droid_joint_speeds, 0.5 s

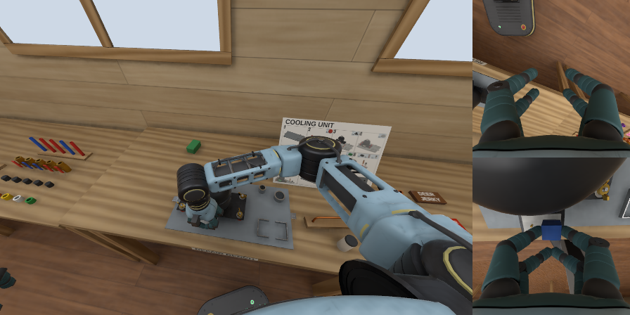R joints 76 17 -91 108 74 -90 -153, 361 12 109, 2 -1 -100, -44 -90 0, 22, tips 19 -19 131, 19 20 130, -19 6 127, -19 -5 127. L joints 71 118 -62 137 104 -92 -69, 268 409 251, 0 0 -100, 0 100 0, 40, tips 18 28 131, 19 -28 131, -19 -28 131, -19 28 131. Torso joints 772. Base. Camera 130 -21 624, 67 -20 -72, -28 -96 0

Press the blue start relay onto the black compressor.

[0.00, 0.00, 0.00, 0.00, 0.00, 0.00, 0.00, 0.94, 0.000, -0.005, 0.002, 0.000, 0.008, 0.004, 0.000, 0.007, 0.005, 0.000, -0.006, 0.004, 0.00, 0.00, 0.00, 0.00, 0.00, 0.00, 0.00, 0.64, 0.000, 0.000, 0.000, 0.000, 0.000, 0.000, 0.000, 0.000, 0.000, 0.000, 0.000, 0.000, 0.000, 0.000, 0.000, 0.000]
